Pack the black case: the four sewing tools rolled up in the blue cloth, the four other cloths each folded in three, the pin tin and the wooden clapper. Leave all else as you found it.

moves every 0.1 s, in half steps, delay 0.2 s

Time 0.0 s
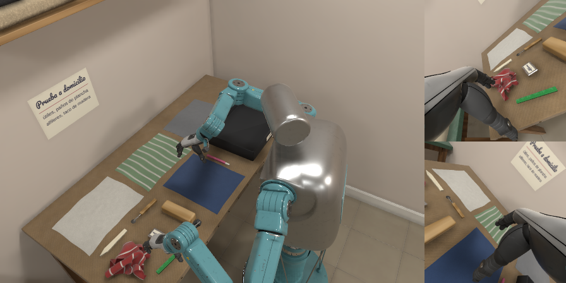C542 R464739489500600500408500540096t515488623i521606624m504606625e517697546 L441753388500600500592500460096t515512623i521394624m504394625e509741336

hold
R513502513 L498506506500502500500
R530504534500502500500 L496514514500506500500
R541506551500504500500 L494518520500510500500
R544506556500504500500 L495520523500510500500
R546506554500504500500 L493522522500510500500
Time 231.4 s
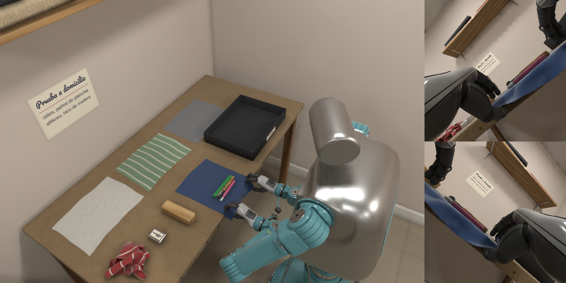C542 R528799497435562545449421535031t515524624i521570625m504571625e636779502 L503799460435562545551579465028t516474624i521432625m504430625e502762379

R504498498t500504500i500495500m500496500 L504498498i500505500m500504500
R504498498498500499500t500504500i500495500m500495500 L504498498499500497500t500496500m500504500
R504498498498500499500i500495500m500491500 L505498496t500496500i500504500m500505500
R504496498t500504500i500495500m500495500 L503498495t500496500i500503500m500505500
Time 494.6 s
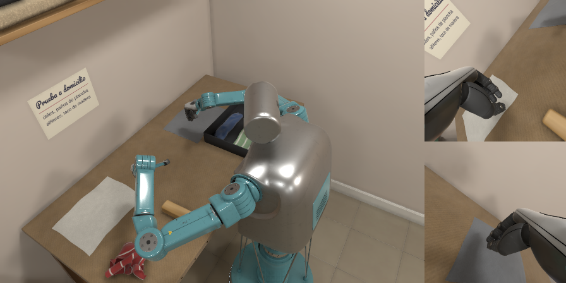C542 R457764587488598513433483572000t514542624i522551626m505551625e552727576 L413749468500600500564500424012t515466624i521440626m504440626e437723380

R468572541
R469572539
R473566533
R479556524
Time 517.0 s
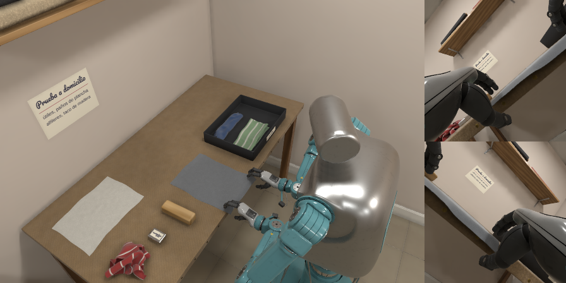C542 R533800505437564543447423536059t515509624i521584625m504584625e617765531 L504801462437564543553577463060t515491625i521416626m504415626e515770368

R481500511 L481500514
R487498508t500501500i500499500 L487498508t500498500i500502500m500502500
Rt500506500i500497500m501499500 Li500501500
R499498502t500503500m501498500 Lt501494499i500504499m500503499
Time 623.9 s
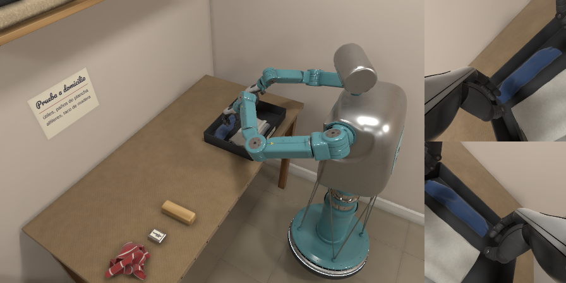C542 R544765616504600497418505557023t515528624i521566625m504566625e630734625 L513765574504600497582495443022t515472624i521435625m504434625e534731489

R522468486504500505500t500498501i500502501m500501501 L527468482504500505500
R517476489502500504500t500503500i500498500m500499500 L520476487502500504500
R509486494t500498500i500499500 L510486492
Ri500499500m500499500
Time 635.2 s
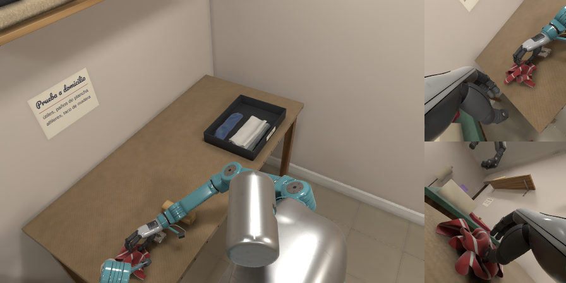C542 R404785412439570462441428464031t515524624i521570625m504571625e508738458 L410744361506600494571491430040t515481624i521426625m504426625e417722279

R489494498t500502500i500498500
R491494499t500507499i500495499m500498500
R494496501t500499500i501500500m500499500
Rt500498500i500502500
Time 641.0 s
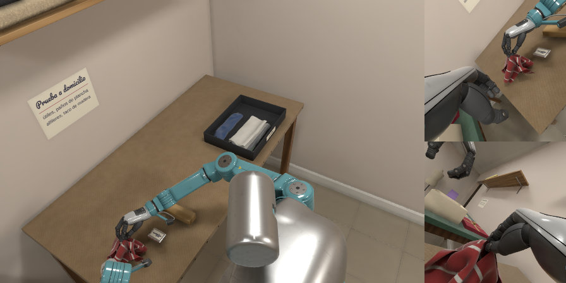C542 R397764413443569455436429472000t515537626i521551626m504551626e502723458 L410744361505600495570493429040t515481624i521426625m504426625e417722279

R511434502505504503500 L505512511509508508500
R512432503503504502500 L506512513509508508500
R512436503503504502500 L507512514511508509500
R514440504503506502500 L509512516512510511500t500501500
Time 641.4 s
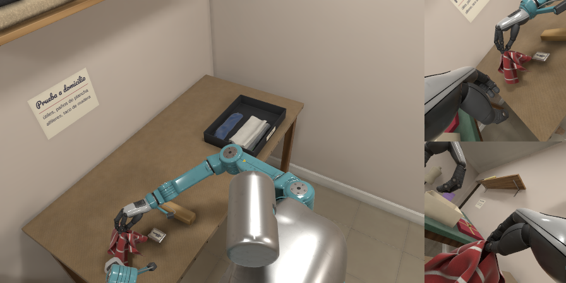C542 R399751414441569459436428472000t515537626i521551626m504551626e507718463 L411746364499600501566501425041t515481624i521425625m504425625e418723277

R517444507503508502500 L509514516512510511500
R521448509503508502500 L508514517513510509500
R526450512503510502500 L508514517515510510500
R531450515504514501500e536528519 L508514517515510510500i500499500m500499500
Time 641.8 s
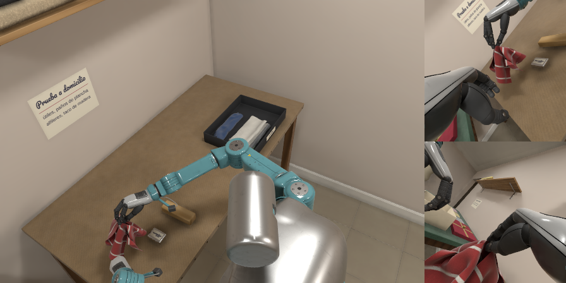C542 R402739415438569464436428473000t515537626i521551626m504551626e512715467 L413749368492599510561512422042t515481624i521425625m504425625e420726275

R537452517503516499500e537530517 L508516517513510509500
R539452521503516499500 L508516517513510509500t500501500
R539452521503516502500 L507514514513508509500
R539454521503516502500 L506512513513508509500
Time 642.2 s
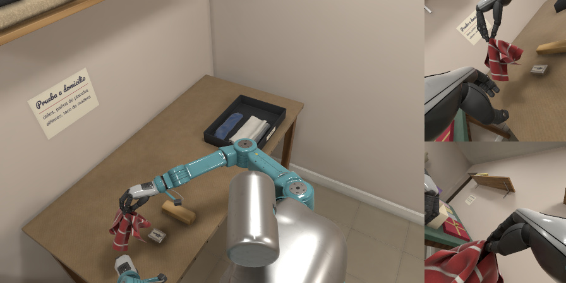C542 R409728419434570472433429478000t515537626i521551626m504551626e519719471 L414752372487597521554524419043t515482624i521424625m504424625e422728272

R537458520503516499500 L506512513512508508500
R537460520503516499500 L506512513510508507500
R534464518503516499500 L505510511511506505500
R531468515501514498500 L503510509509506504500t501501500i500499500m500499500
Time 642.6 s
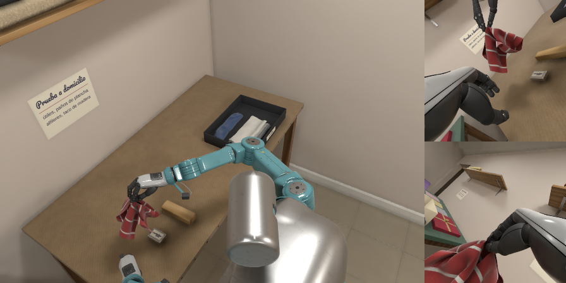C542 R417719424431570482431429485000t515537626i521551626m504551626e525720474 L415754375482594530547535419043t515482624i521424625m504424625e424731270

R523474513501510498500 L504508508507506504500
R518482509502508501500 L503506507505504503500
R510490507
hold
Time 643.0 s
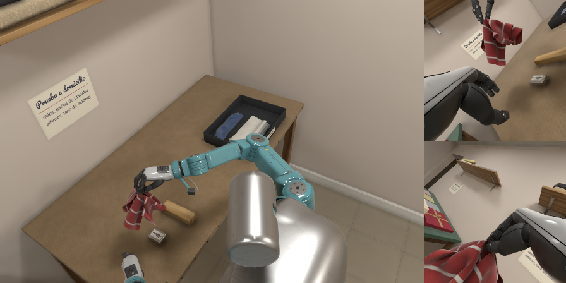C542 R423712427430571490430429490000t515537626i521551626m504551626e529717476 L416756377481591536542541419045t515483624i521423625m504423625e426733268

hold
hold
hold
hold
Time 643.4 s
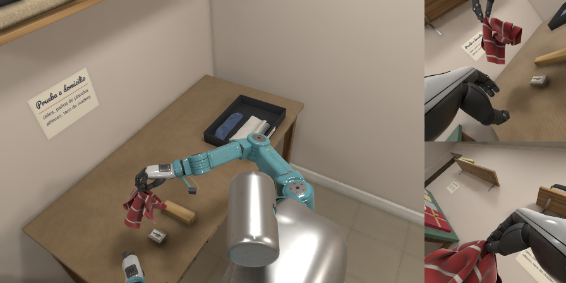C542 R423712428429570491430429491000t515537626i521550626m504551626e530717477 L416756378481591537542542419045t515483624i521423625m504423625e426733268

L501500503
hold
hold
hold
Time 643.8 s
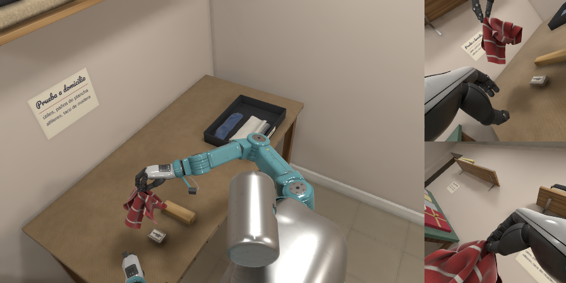C542 R423712428430570491430429491000t515537626i521550626m504551626e530717477 L416756378481591537542542419045t515483624i521423625m504423625e426733268

hold
hold
hold
hold
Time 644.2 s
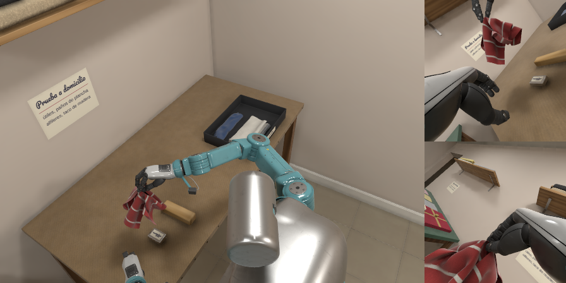C542 R423712428430570491430429491000t515537626i521550626m504551626e530717477 L416756378481591537542542419045t515483624i521423625m504423625e426733268

hold
hold
hold
hold
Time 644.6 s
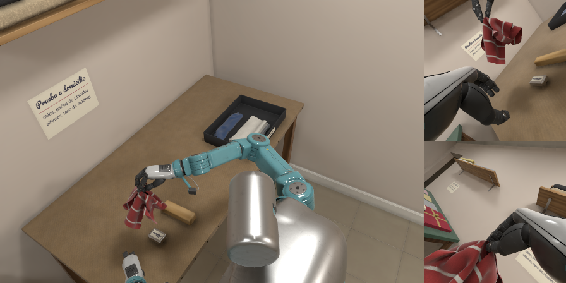C542 R423712428430570491430429491000t515537626i521550626m504551626e530717477 L416756378481591537542542419045t515483624i521423625m504423625e426733268

hold
hold
hold
hold
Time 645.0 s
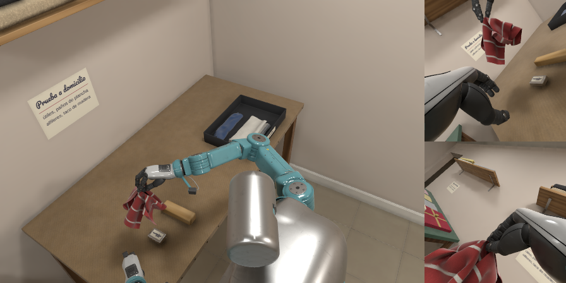C542 R423712428430570491430429491000t515537626i521550626m504551626e530717477 L416756378481591537542542419045t515483624i521423625m504423625e426733268

hold
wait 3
L497500505508500488500
L491498511517502475500m500501500
L488498514520502470500
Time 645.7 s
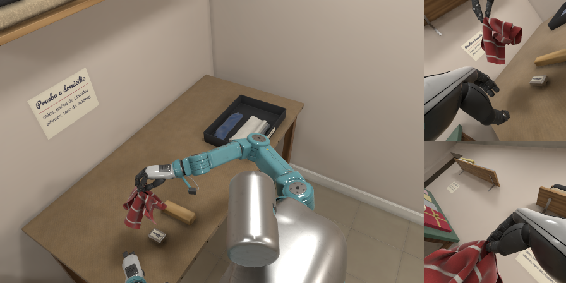C542 R423712428430570491430429491000t515537626i521550626m504551626e530717477 L416756378481591537542542419045t515483624i521423625m504423625e426733268

L488496514520502470500
L489498512520502470500
L489498512520500470500t500499500i500501500
L488498514520500470500
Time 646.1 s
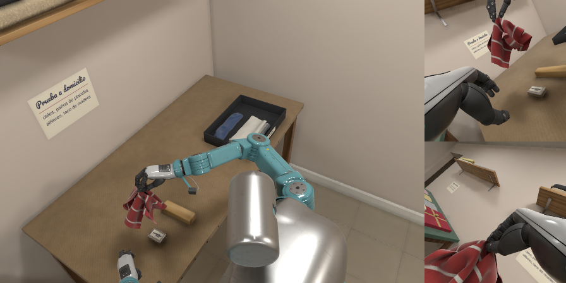C542 R423712428430570491430429491000t515537626i521550626m504551626e530717477 L415756381499587549549543424045t515483624i521423625m504424625e427733267

L488498514520502470500
L488500514520502470500
L491500513520500470500
L491498513520502470500
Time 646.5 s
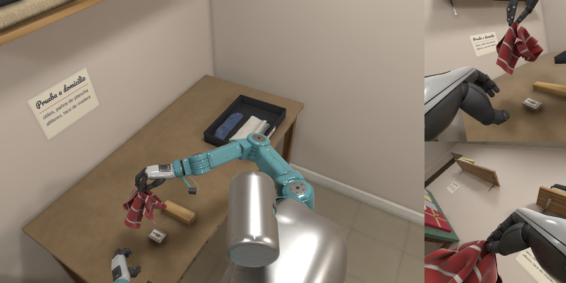C542 R423712428430570491430429491000t515537626i521550626m504551626e530717477 L413755385518578560558541430044t515483624i521424625m504424625e427733266

L491500513520502470500
L488500514520500470500
L490502515518500469500
L490502515518502469500i500501500m500501500
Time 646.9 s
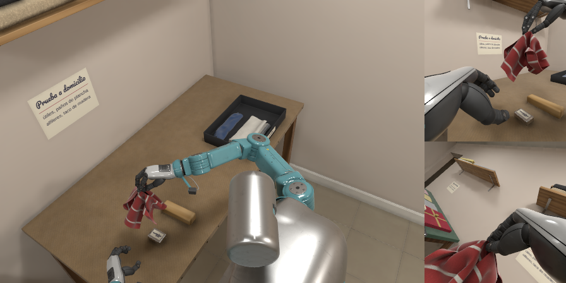C542 R423712428430570491430429491000t515537626i521551626m504551626e530717477 L412754388535562570566537434043t515482624i521424625m504424625e426733268

L492500516520502470500
L492500516520502470500
L493500514520500470500
L493502514520500470500t500499500
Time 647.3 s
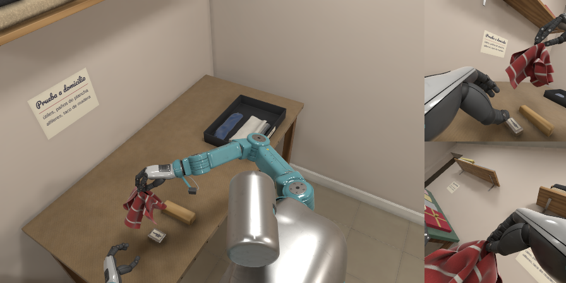C542 R423712428430570491430429491000t515537626i521551626m504551626e530717477 L410754391547543577573530438043t515482624i521425625m504424625e427740271

L492502516520502470500
L492502516520502470500
L494502516520500470500
L494502516520500470500m500501500
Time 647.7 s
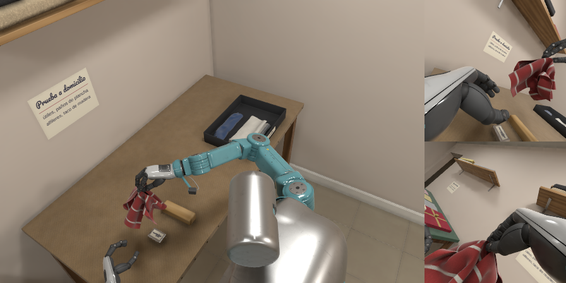C542 R423712428430570491430429491000t515537626i521551626m504551626e530717477 L409753395555520581578522441042t516482624i521425625m504425625e433754278

L493502517520502470500
L493502517518502469500
L495502518518500469500
L495502518520500470500t500499500i500501500
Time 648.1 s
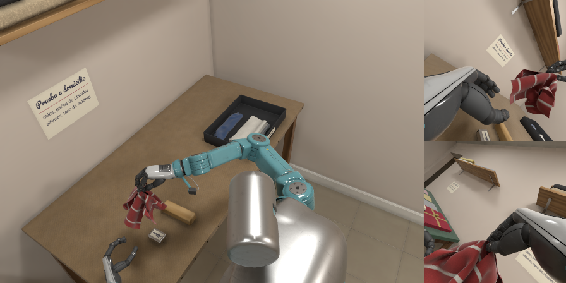C542 R423712428430570491430429491000t515537626i521550626m504551626e530717477 L408752398558496581581512443041t516482624i521425625m504425625e439764286

L494502516519502472500
L496500509512502482500
hold
hold
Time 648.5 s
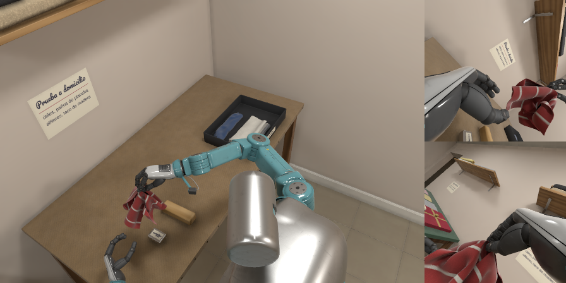C542 R423712428430570491430429491000t515537626i521551626m504551626e530717477 L406752402555472579582502443040t516481624i521425625m504426625e444770294

hold
L502502501
L504500505
L507496514
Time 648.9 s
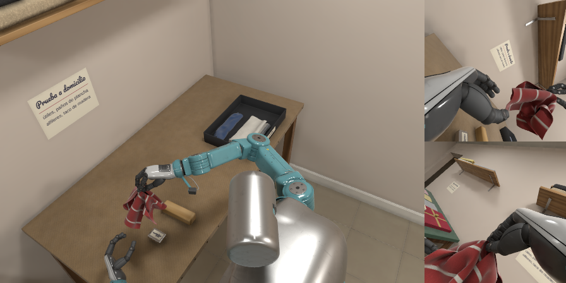C542 R423712428430570491430429491000t515537626i521551626m504551626e530717477 L406751402554469578582500443040t516481624i521426625m504426625e445771295

L510492521t500498500i500502500m500501500
L512492522t500494499i500504499m500502499
L512492522t500499500i500501500m500501500
L513494523t499501500
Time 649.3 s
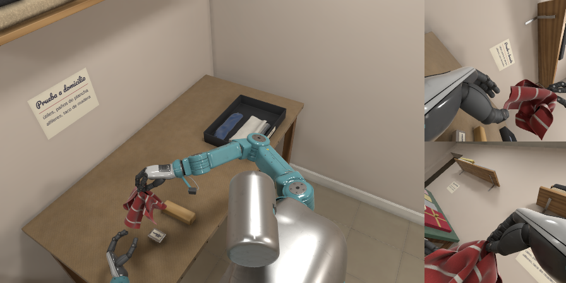C542 R423712428430570491430429491000t515537626i521551626m504551626e530717477 L408751405555469578582500443038t516480624i521427625m504426625e445771297

L513494523
L513494520t500501500
L513492520t500498500i500502500m500501500
L512492522t500493499i500504499m500502499
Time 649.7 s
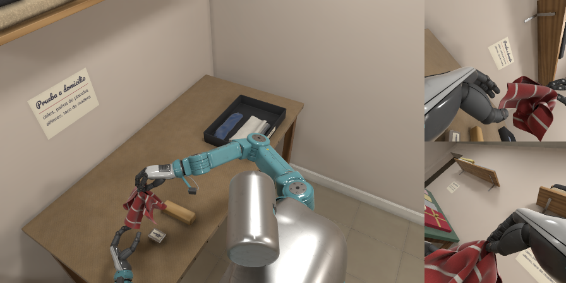C542 R423712428430570491430429491000t515537626i521551626m504551626e530717477 L411749410555469578582500443037t515479624i521427625m504427625e445771299

L509494518t500498500i500501500m500501500
Lt500502500i500498500
hold
Li500499500
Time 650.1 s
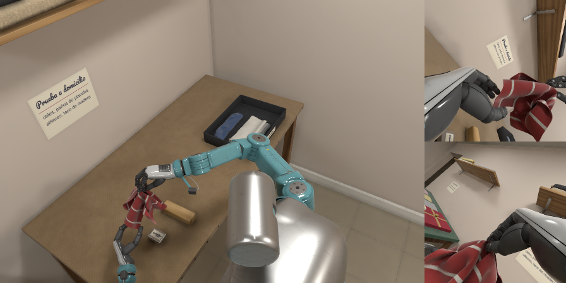C542 R423712428430570491430429491000t515537626i521551626m504551626e530717477 L413748414555469578582500443032t515476624i521429625m504428625e444771302

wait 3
Lt500496500i500502500m500502500
Lt500499500i500501500
Lt500499500m500501500
Lt500494499i500504499m500502499
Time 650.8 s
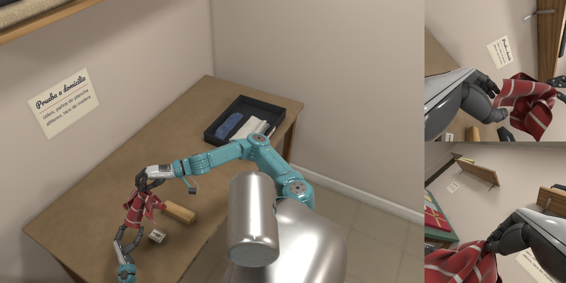C542 R423712428430570491430429491000t515537626i521551626m504551626e530717477 L413748414554469578582500443033t515477624i521429625m504429625e444771302

Lt500500501i500500501m500501500
Lt500496500i500503500m500502500
Lt500501501i500500501m500500501
Lt500499500i500501500
Lt500495499i500504499m500502499
Lt500499500i500502500m500501500
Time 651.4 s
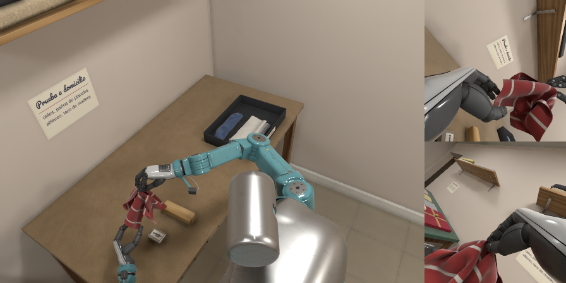C542 R423712428430570491430429491000t515537626i521551626m504551626e530717477 L413748414554469578582500443028t515474624i521431626m504431625e444771302

Lt500495499i500504499m500502499
Lt500500501i500501500m500501500
Lt500501500m501500500
Lt500497499i500502500m500501500
Lt500499500i500501500
Li500499500m499500500
Lt500496500i500502500m500501500
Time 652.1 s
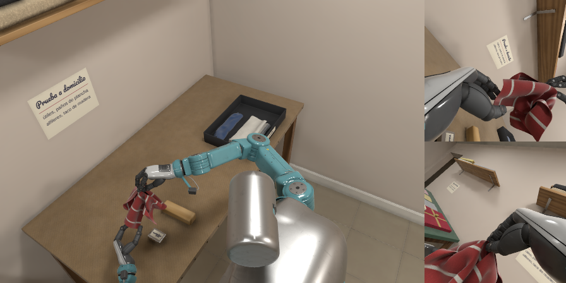C542 R423712428430570491430429491000t515537626i521551626m504551626e530717477 L413748414554469578582500443020t515470624i521436625m504433625e444771302

Lt501490497i500506498m500503499
Lt500501500i500501500m500503500
Lt500499500i500499500m500501500
Lt499505502i500497502m500500501
Li500500501m500501501
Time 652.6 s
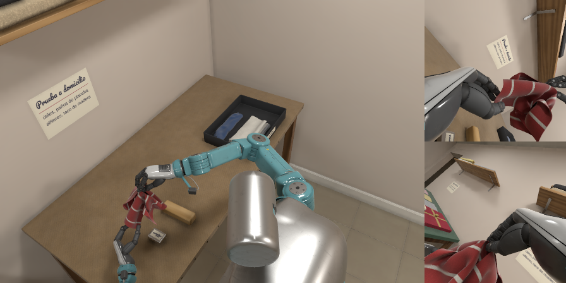C542 R423712428430570491430429491000t515537626i521551626m504551626e530717477 L413748414554469578582500443012t516464623i521439624m504436624e444771302

Lt500498500i500502500m500501500
Lt500498500m500502500
hold
Lt500494498i500504499m500502499
Lt499500500i500499500m501500500
Lt500497500i500501500m500501500
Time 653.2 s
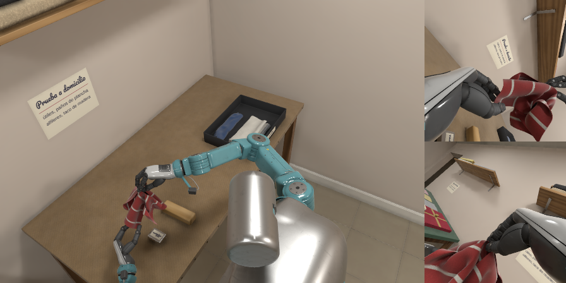C542 R423712428430570491430429491000t515537626i521551626m504551626e530717477 L413748414554469578582500443013t515466624i521439625m504437625e444771302

Lt500502501i500500501
Lt500499500i500503500m500504500
Lt500498500i500501500m500501500
Lt501492498i500504498m500502499
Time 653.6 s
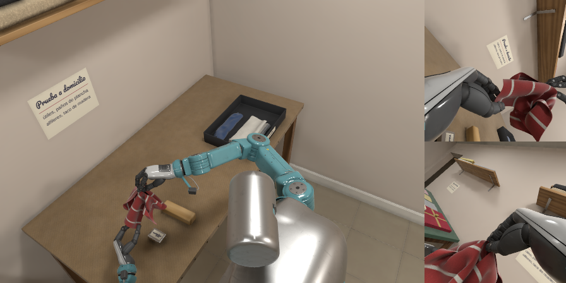C542 R423712428430570491430429491000t515537626i521551626m504551626e530717477 L413748414554469578582500443010t515464624i521440625m504439625e444771302

Lt500501500i500499500m500500501
Lt500499500i500502500m500501500
Lt500495498i500504499m500503499
Lt501490497i499507498m500504498
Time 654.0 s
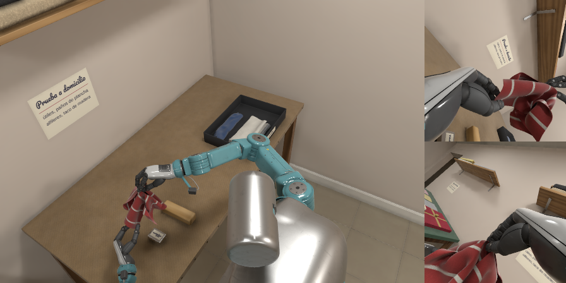C542 R423712428430570491430429491000t515537626i521551626m504551626e530717477 L413748414554469578582500443005t515461623i521442625m504440625e444771302

Lt500502501i500499501m500501500
Lt500505502i500497501m500503501
hold
Lm500504500
Li500499500m500505500
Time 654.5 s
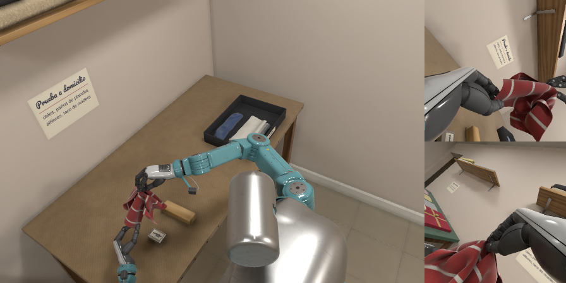C542 R423712428430570491430429491000t515537626i521551626m504551626e530717477 L413748414554469578582500443002t515461624i521443625m504443625e444771302

Lm500505500
Lt500496499i500501500m500500499
Lt500491498i500505499m500500499
Lt501486496i500508498m500501499
